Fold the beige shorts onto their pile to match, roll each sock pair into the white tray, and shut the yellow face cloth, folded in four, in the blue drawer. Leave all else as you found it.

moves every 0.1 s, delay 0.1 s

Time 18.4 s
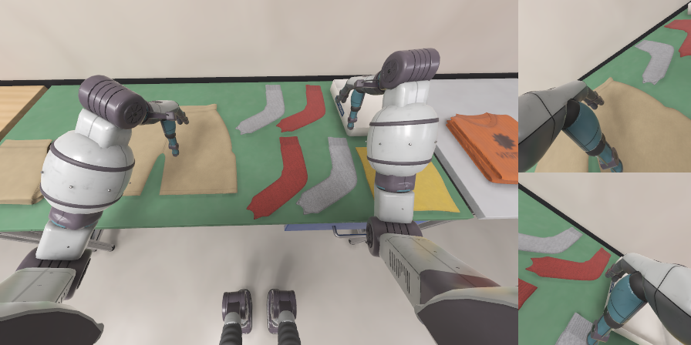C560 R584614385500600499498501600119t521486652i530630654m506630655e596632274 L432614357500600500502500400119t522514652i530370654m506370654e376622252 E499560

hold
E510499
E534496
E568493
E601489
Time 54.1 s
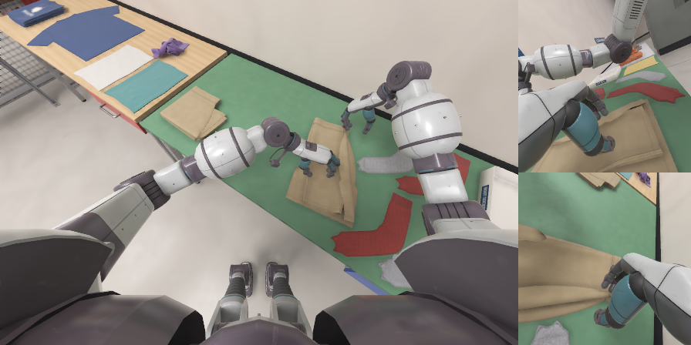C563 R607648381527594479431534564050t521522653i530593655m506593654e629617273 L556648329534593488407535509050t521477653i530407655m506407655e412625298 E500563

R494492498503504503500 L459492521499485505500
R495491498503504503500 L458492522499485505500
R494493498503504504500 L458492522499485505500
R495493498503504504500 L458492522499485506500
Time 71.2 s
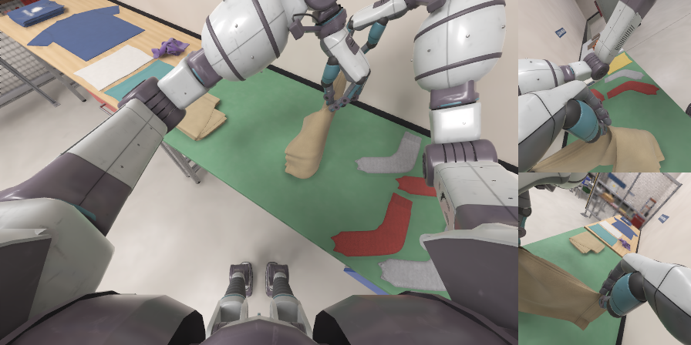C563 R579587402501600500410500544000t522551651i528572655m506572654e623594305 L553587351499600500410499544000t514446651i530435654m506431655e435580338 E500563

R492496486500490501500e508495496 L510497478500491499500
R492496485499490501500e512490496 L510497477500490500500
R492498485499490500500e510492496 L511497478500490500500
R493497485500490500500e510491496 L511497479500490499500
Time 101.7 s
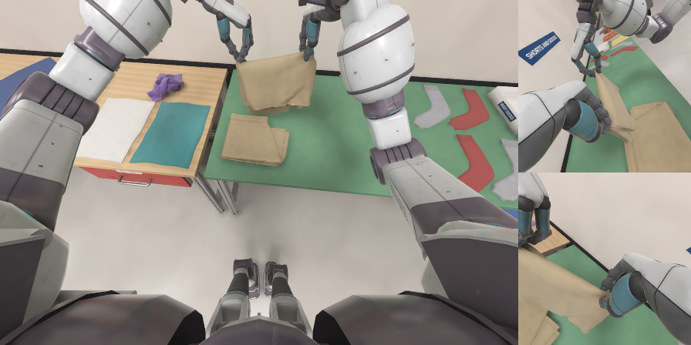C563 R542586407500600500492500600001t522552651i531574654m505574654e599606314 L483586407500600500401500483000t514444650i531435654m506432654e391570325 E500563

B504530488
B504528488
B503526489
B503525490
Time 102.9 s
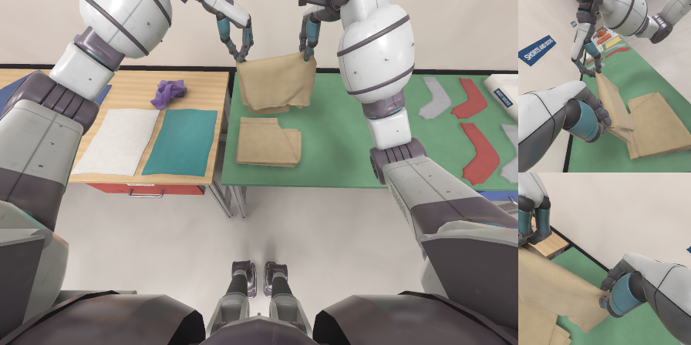C563 R542586407500600500492500600001t522552651i531574654m505574654e598606314 L483586407500600500401500483000t514444650i531435654m506432654e390570326 E500563

B501510496
B501508497
B501507497
B501505498
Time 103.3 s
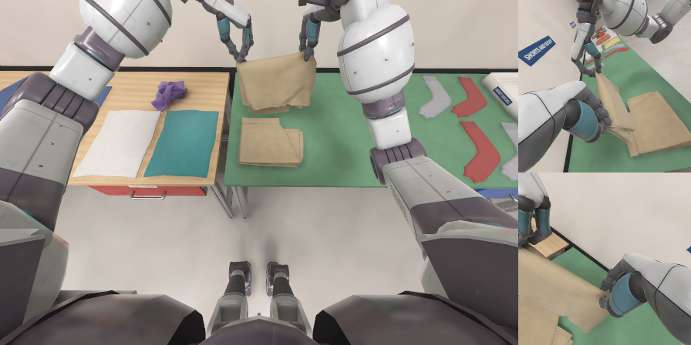C563 R542586407500600500492500600001t522552651i531574654m505574654e598606314 L483586407500600500401500483000t514444650i531435654m506432654e390570326 E500563

hold
hold
hold
hold
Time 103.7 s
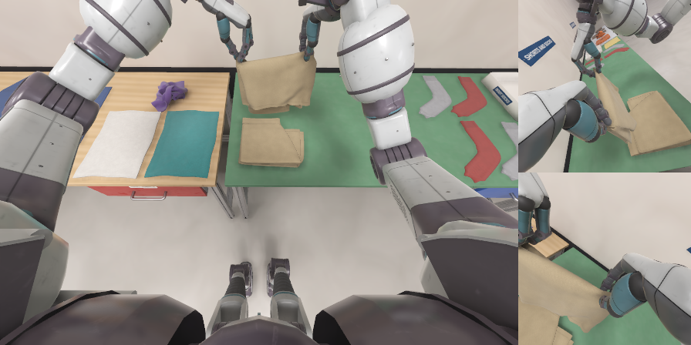C563 R542586407500600500492500600001t522552651i531574654m505574654e598606313 L483586407500600500401500483000t514444650i531435654m506432654e389570326 E500563

hold
hold
hold
hold
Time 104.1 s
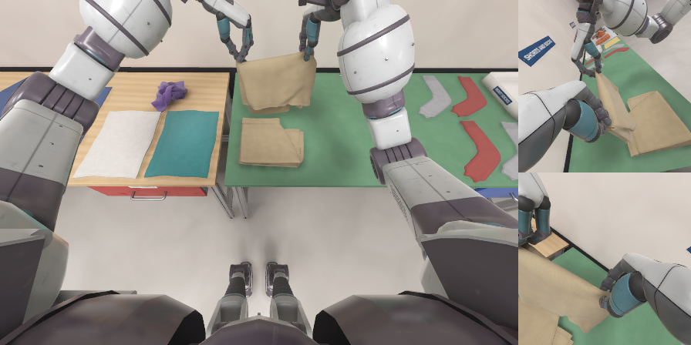C563 R542586407500600500492500600001t522552651i531574654m505574654e598606314 L483586407500600500401500483000t514444650i531435654m506432654e389570326 E500563

hold
hold
hold
hold
hold
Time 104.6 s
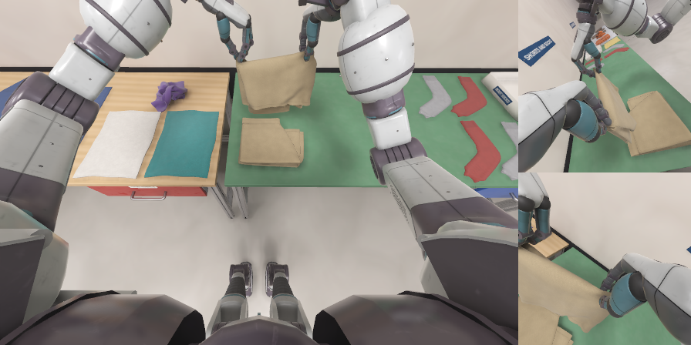C563 R542586407500600500492500600001t522552651i531574654m505574654e598606314 L483586407500600500401500483000t514444650i531435654m506432654e389570326 E500563

hold
R499504504 L499503503
R499508507 L498506507
R498512511 L498509511
R497513513 L498510513
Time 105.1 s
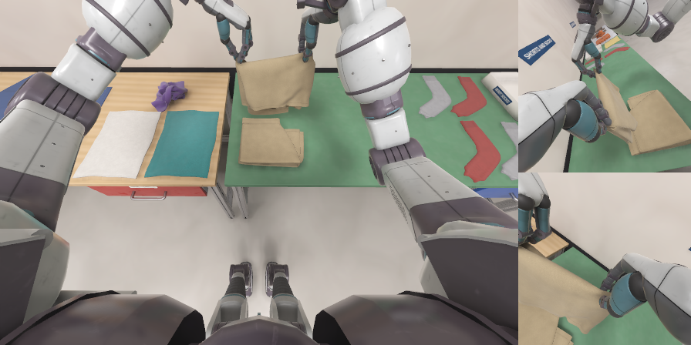C563 R541589409500600500492500600001t522552651i531574654m505574654e597606314 L482588409500600500401500483000t514444650i531435654m506432654e390570327 E500563

R497515515 L497511515
R497516515 L496512515
R498515514 L496511514
R498514513 L497510513
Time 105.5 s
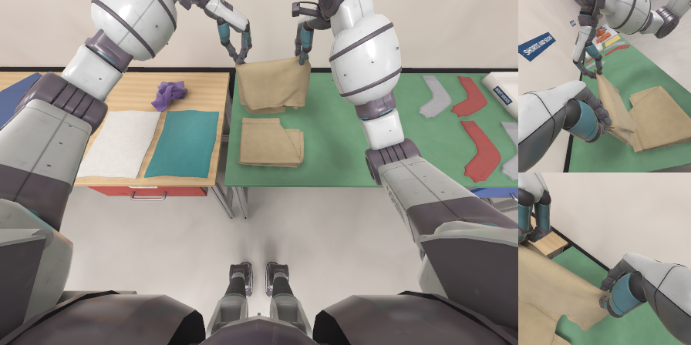C563 R540595415500600500492500600001t521552651i531573654m505574654e595607314 L481593415500600500401500483000t514444650i531436654m506432654e393571328 E500563

R498512511 L498509511
R498511508 L498508508
R498511500 L498507502
R499512493 L499508495
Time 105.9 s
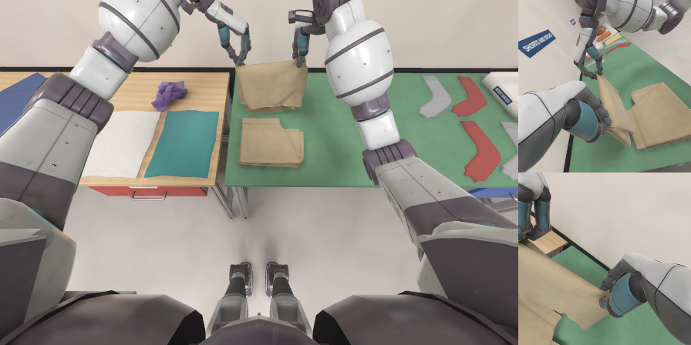C563 R539600419500600500492500600001t521552651i531573654m505574654e594608314 L480597419500600500401500483000t514444650i531435654m506432654e395572329 E500563

R500513487 L499509490
R501513485 L500510488
R500514485 L500510488
R500516485 L500513487
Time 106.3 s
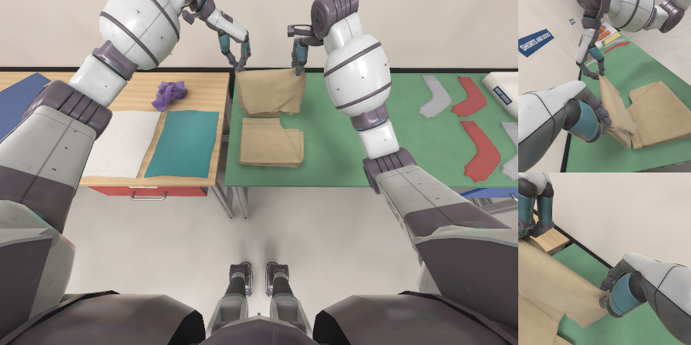C563 R539606415500600500492500600001t521552651i531573654m505574654e595612309 L480601416500600500401500483000t514444650i531435654m506432654e393574327 E500563

R500517484 L500514487
R500517483 L499514486
R500517482501500500500 L500515484
R500517482 L500515483e489507490
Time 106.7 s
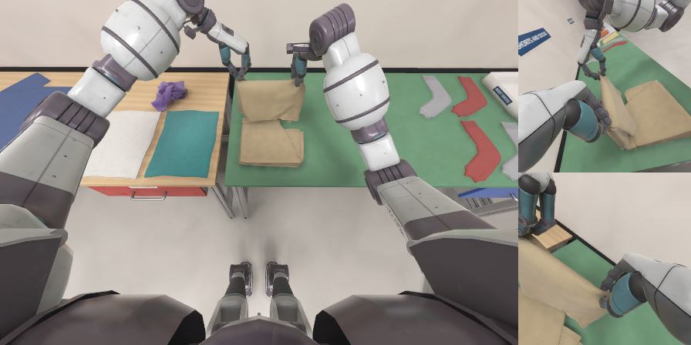C563 R539613408500600501492499600001t521552651i531573654m505574654e598617303 L480607410500600500401500483000t514444650i531435654m506432654e390579323 E500563

R500517482502500501500 L500517482
R500517482503501501500 L499516483
R501517482504501500500 L500518482
R501517481503501500500 L500517482
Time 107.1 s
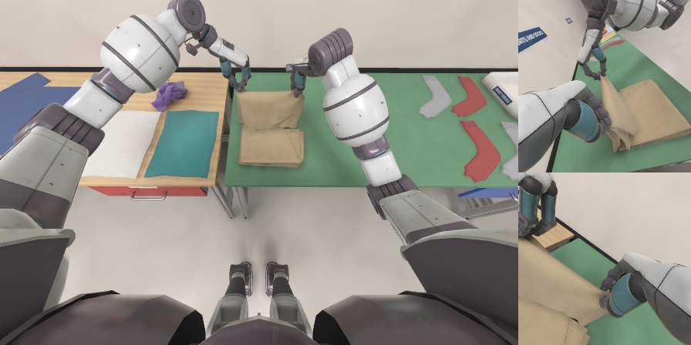C563 R539620400499600505493495600001t521552651i531573654m505574654e600623294 L480614403500600500401500483000t514444650i531435654m506432654e385582318 E500563

R500516482503501500500 L500517481
R499516482503501500500 L500518480
R500516482504500500500 L499518480
R500517481504500500500 L499518480
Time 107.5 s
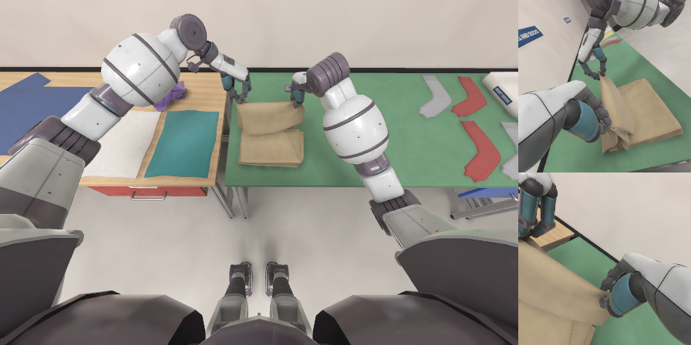C563 R539627393500600510494490599001t521552651i531573654m505574654e603629284 L480621395500600500401500483000t514444650i531436654m506432654e381587313 E500563

R500516482504501500500 L500518480
R500516482503501500500 L500518480
R500516482503501500500 L499518480
R500516482504501500500 L500518481
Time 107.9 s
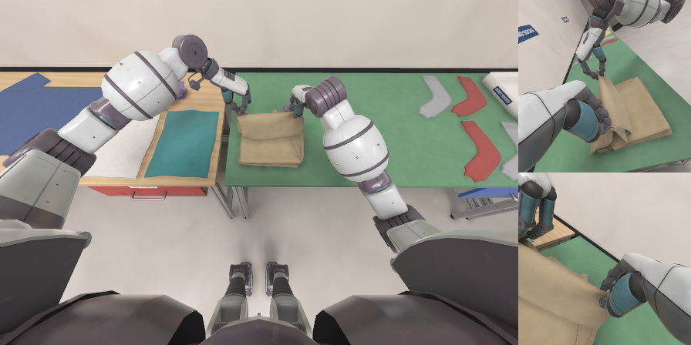C563 R539634386500599515495485599001t521552651i531574654m505574654e606633273 L480629387500600500401500483000t514444650i531435654m506432654e377591307 E500563

R501517483504501500500 L500518481
R500516483504501501500 L500517481
R500515483504501500500e507505473 L500517482e491504488
R500515483504501500500 L500517482
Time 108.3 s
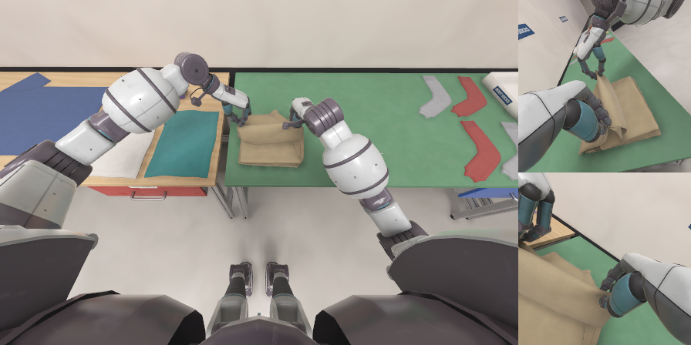C563 R539641379499598521497479598001t521552651i531574654m505574654e608637261 L480636379500600500401500483000t514444650i531436654m506432654e374594301 E500563

R500514485504501500500 L499517483
R500515485504501500500 L499517483
R500513486504502500500 L500515484
R500513486504502500500 L500514484
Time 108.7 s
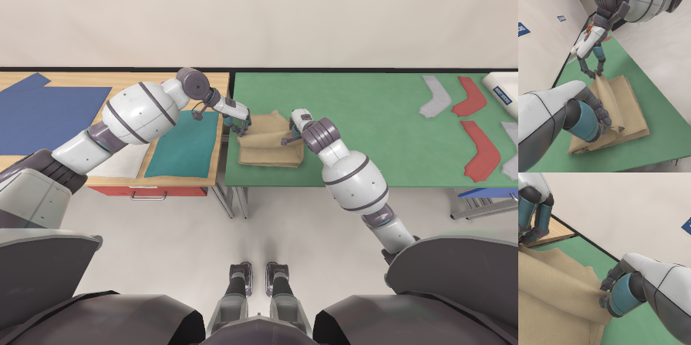C563 R539646373500596526498474596001t521552651i531574654m505574654e610639251 L480643372500600500401500483000t514444650i531435654m506432654e371596296 E500563

R500513487503501500500 L500514486
R500512488503501500500 L499513487
R501510489503501500500 L500512488
R500509489503501500500 L500511488
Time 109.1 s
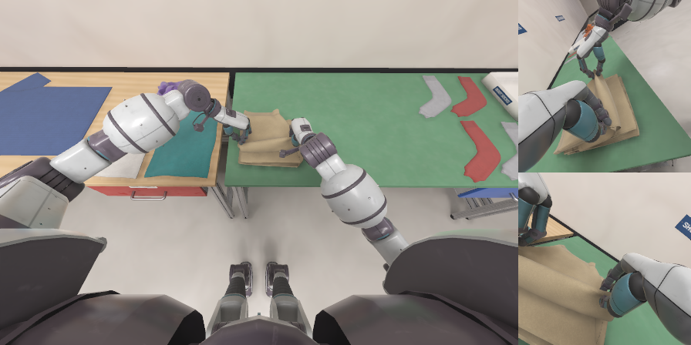C563 R539651368500595531500469595001t521552651i531574654m505574654e610641241 L480649366500600500401500483000t514444650i531435654m506432654e369598292 E500563

R500508490 L500510489
R500507492502500500500 L500508490
L500506494
R500502498
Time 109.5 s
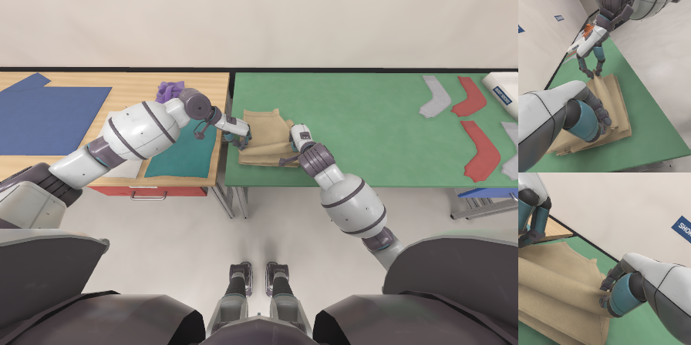C563 R539655364500594534500466594001t521552651i531574654m505574654e609641235 L480653362500600500401500483000t514444650i531435654m506432654e368600289 E500563

R500500500
hold
hold
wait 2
R500502497502500500500 L499501498
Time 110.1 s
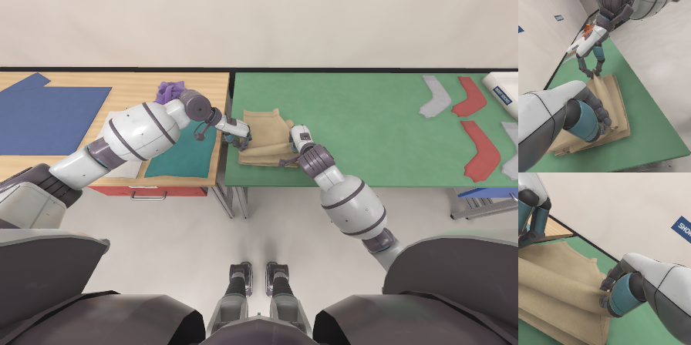C563 R539655364500594534500466594001t521552651i531574654m505574654e610641234 L480653362500600500401500483000t514444650i531435654m506432654e368600289 E500563

R500504495503500500500 L499504495
R500506492503501500500 L500506493
R500506491504501500500e501500483 L500506492
R500508489505500500500 L499507492
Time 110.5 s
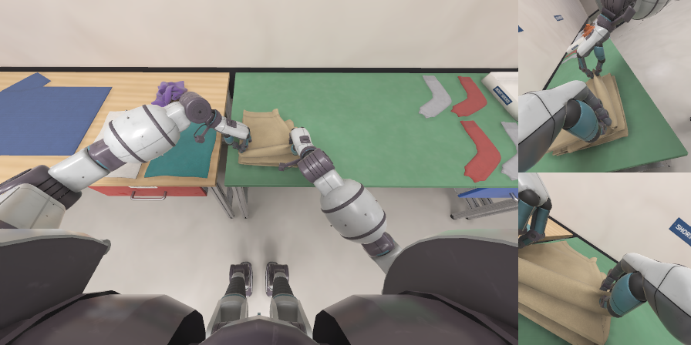C563 R539656362500593537501463593001t521552651i531574654m505574654e609642230 L480655360500600500401500483000t514444650i531435654m506432654e367600287 E500563

R501509489505500500500 L499508491
R501509489505500500500 L500508491
R500507490505500500500 L500506491
R500507491504500500500 L500506493
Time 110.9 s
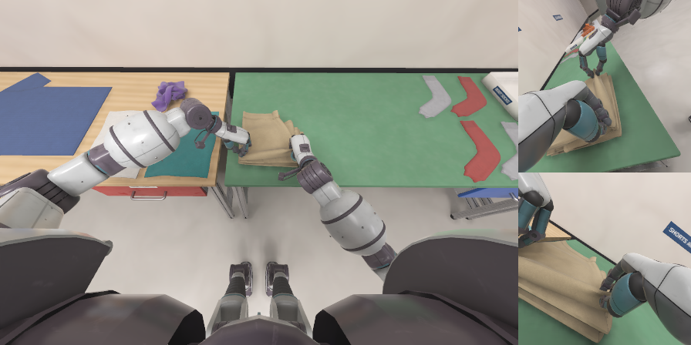C563 R539660358500590543501457590001t521552651i531574654m505574655e609642221 L480658357500600500401500483000t514444650i531435654m506432654e366601285 E500563

R500506493503500500500 L500505494
R500503496 L500504496
hold
hold
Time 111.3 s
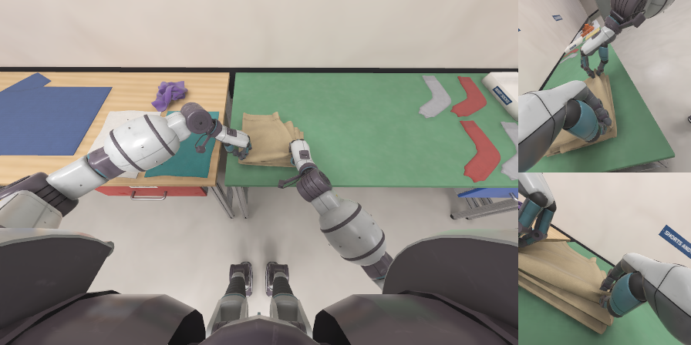C563 R539662355500588547500453588001t521552651i531574654m505574655e608642215 L480660354500600501401500483000t514444650i531435654m506432654e365602284 E500563

hold
R500500498
R500501496
R500501495
R500500496 Li498520491
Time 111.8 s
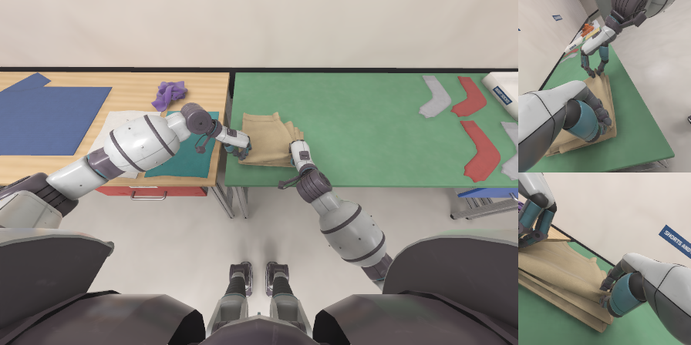C563 R539662355500588547500453588001t521552651i531574654m505574655e608642214 L480660354500600500401500483000t514444650i531435654m506432654e365602284 E500563

R500500497t503514494i499487495m501495497 Lt509487494i499510495m500503497
Rt501492500i499503499m501506499 Lt508510501i499491500m500491500
R500500499t500477502i499513500m501513499 Lt506523503i499482501m500483501
Rt500475503i499515501m500513501 Lt506528504i498478501m500485501
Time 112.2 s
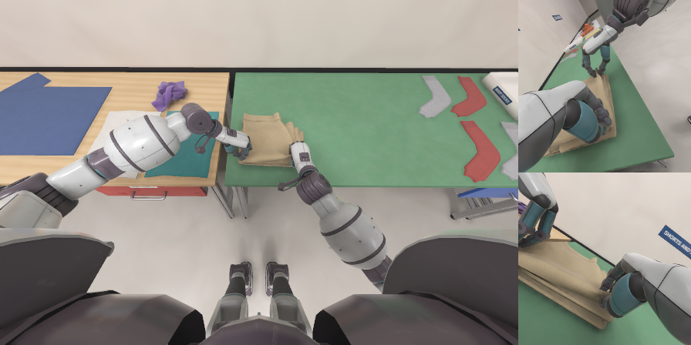C563 R539662353500588547500453588004t521551651i530574654m506576654e608641213 L480660354500600500401500483000t514445650i531434653m506431653e365602284 E500563

Rt500480502i500513501m500509501 Lt503522502i499479500m500482501
Rt500493500i500504500m500503500 Lt501509500i499485499m500486500
Rt500499500 Li499490500m500489501
Rt500502500 Lt500499500i500499500
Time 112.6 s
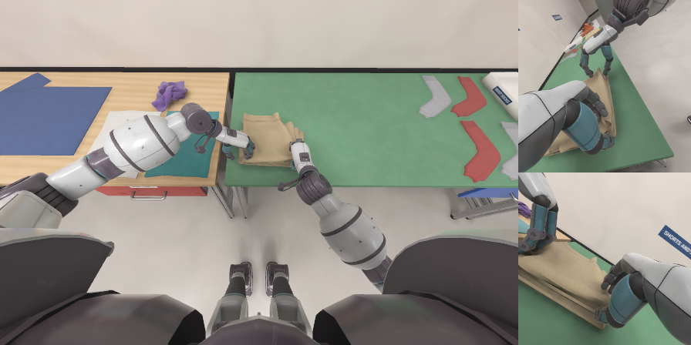C563 R539662353500588547501453588043t522526653i530590655m506589655e608641213 L480660354500600500401500483044t522473653i529408654m506410654e365602284 E500563

Ri500499500 Li501505501
R500499499 L500499500i501506500m500499500
Li500505500m500500501
R500499499 Lm500501501
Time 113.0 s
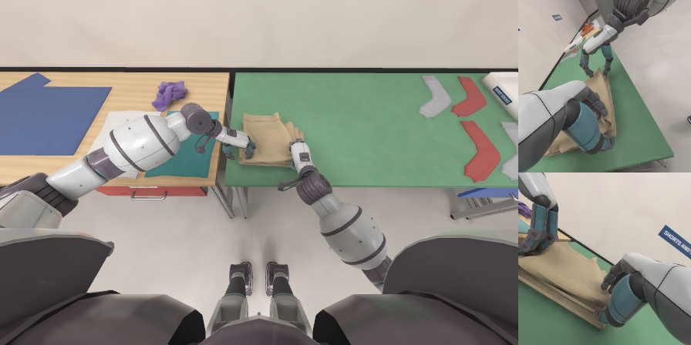C563 R539662353500588547500453588041t522527653i530588654m506589654e608641213 L480660354500600500401500483044t522472653i530409654m506406654e365602284 E500563

R500499499 Lm500502500
R500499499 L500500500m501502500
R500499499 Lm501502500
R500499499 L500499500m500503500
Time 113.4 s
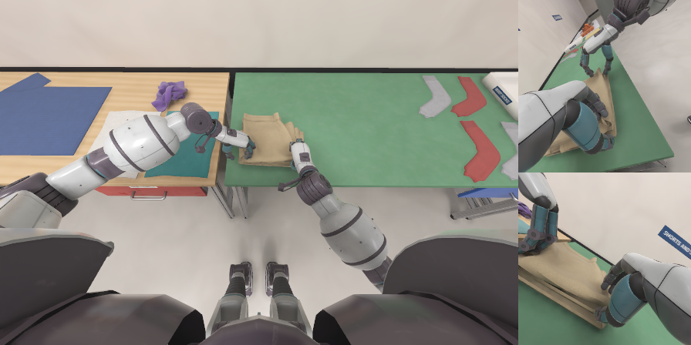C563 R539661353500588547501453588040t522527653i530588654m506589654e608641213 L480660354500600500401500483042t522472653i530412654m506409654e365602284 E500563

R500499499
R500499499 Lm500502500
hold
R500498499 L500498500
